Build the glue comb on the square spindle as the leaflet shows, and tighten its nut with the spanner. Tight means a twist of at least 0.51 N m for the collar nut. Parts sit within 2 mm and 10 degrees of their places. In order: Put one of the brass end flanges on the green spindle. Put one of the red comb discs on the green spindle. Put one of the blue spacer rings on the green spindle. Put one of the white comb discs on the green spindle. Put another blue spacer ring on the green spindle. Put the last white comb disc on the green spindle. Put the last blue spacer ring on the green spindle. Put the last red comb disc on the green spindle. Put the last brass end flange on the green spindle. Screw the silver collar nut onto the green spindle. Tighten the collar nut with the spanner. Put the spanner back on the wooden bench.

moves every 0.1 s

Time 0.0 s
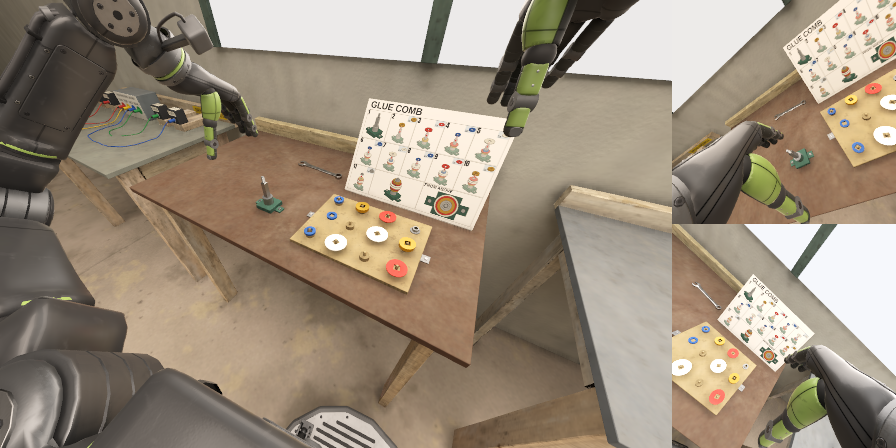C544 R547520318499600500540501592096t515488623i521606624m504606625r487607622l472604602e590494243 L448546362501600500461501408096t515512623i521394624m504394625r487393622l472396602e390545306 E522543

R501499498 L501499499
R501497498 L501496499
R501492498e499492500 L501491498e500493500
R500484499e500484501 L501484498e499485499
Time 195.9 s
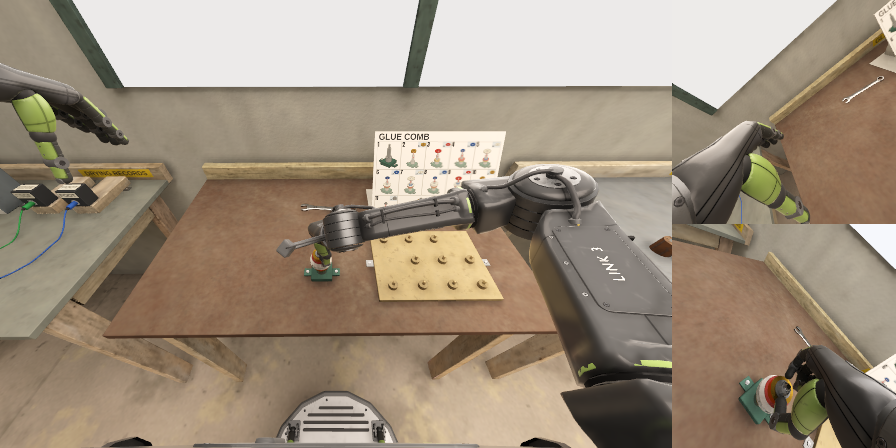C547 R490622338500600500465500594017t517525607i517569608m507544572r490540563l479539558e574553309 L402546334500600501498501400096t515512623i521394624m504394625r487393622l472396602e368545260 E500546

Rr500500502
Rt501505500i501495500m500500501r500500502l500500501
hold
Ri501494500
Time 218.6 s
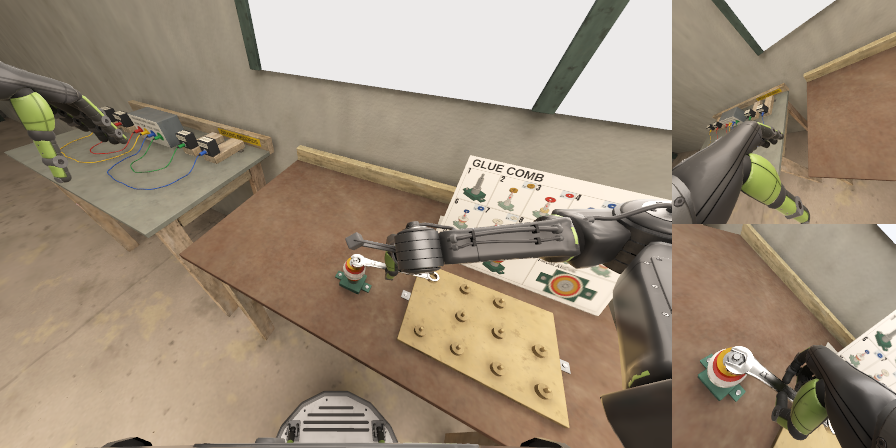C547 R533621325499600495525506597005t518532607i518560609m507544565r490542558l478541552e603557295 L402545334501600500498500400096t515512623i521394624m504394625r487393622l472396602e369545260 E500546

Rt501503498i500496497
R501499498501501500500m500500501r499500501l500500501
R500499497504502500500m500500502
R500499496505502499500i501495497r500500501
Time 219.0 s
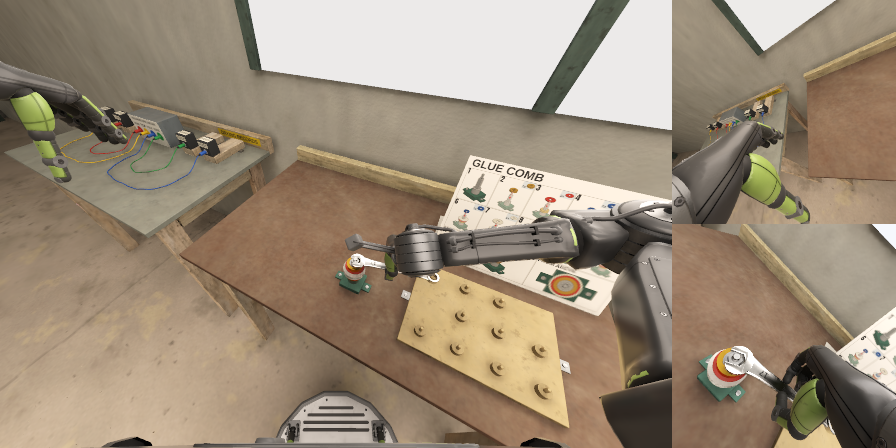C547 R533621325499600497526503596005t518532607i518560608m507544566r490542558l478541553e602558295 L402545334500600500498500400096t515512623i521394624m504394625r487393622l472396602e369545260 E500546

R500499496505502499500t501504498
R500499496505502499500t501505498i501493497m500500499r500501499
R500499496504502499500t501503499i501494498r500501500
R500499496502501499500i501494497m499500500r500500501
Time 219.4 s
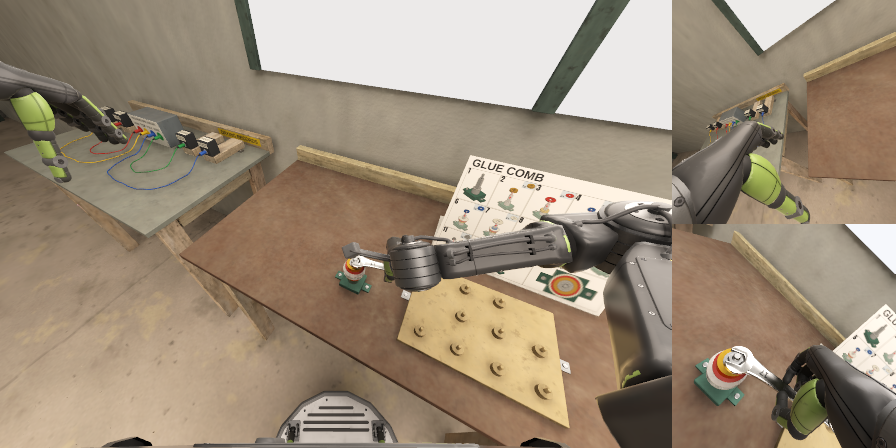C547 R533621325500600504529496596005t518533606i518560609m507544566r490542558l478541553e601559296 L402545334500600500498500400096t515512623i521394624m504394625r487393622l472396602e369545260 E500546

hold
hold
R501500496503500499500
R500500495507500498500m501500501l501500501
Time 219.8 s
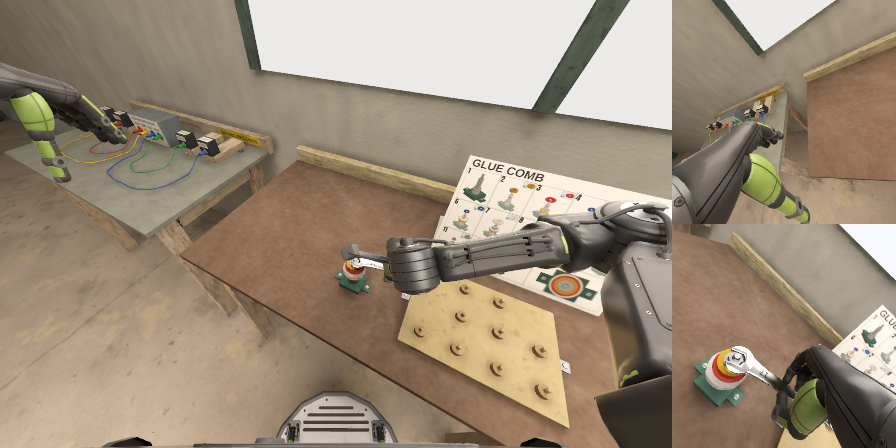C547 R533621324501600507529493595005t518533606i518560609m506544566r490542559l478541553e600559296 L402545334500600500498500400096t515512623i521394624m504394625r487393622l472396602e368545260 E500546

R500500495508500497500
R500500495507500497500
R500500495507500498500t500501500m500500501
R500500495507500498500
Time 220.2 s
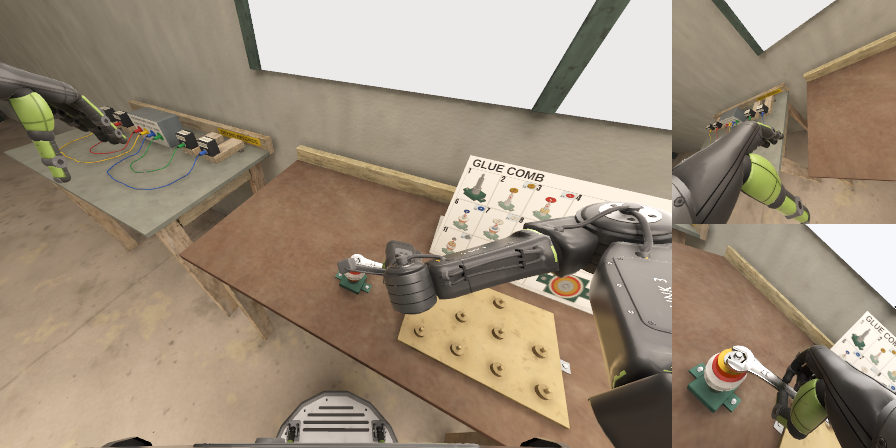C547 R533621324505598518529481594004t518534606i518561609m507544567r490542560l479541554e597561298 L402545333500600500498500400096t515512623i521394624m504394625r487393622l472396602e369545260 E500546

R500500495
R500500495502500499500e496499503
hold
hold
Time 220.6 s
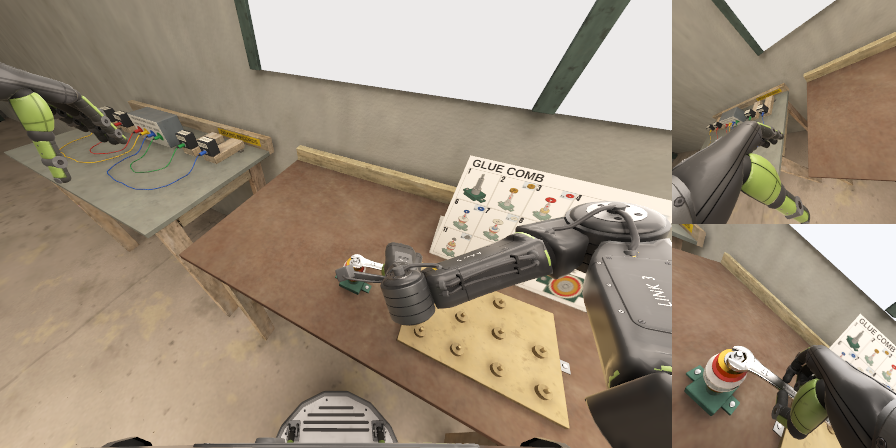C547 R532621324507597523529476593004t518534606i518562609m507544568r490542560l479541554e595562299 L402545333500600500498500400096t515512623i521394624m504394625r487393622l472396602e368545259 E500546

hold
hold
R500500495501500500500
R500500494502500499500
hold
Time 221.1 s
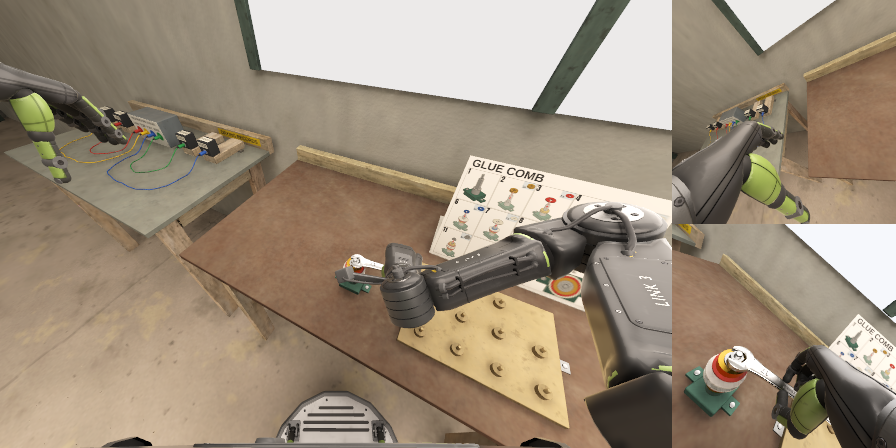C547 R532621323507597524529475592004t518534606i518562609m507544568r490542560l479541554e595562299 L402545333500600500498500400096t515512623i521394624m504394625r487393622l472396602e368545259 E500546

hold
hold
R500500495501499500500
R500500495502500499500i502491495m500500499
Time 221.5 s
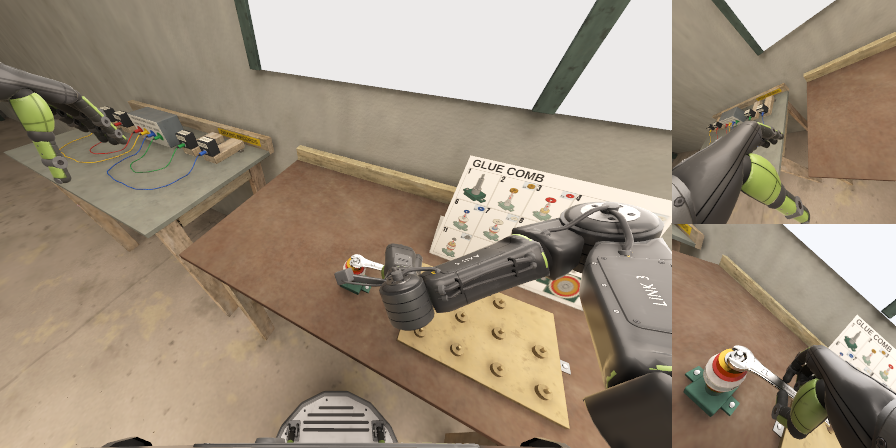C547 R532621323507596525529474592004t518534606i518562609m507544568r490542560l479541554e595562299 L402545333500600500498500400096t515512623i521394624m504394625r487393622l472396602e368545259 E500546

R500500494502500499500i502490494r500500499l500500499
R500500494502500499500t499502500i502489494m500500498r500500498
R499500494502501499500i502488493m500500498l500500498
R499501493502501499500m500501497r500501498l500501498
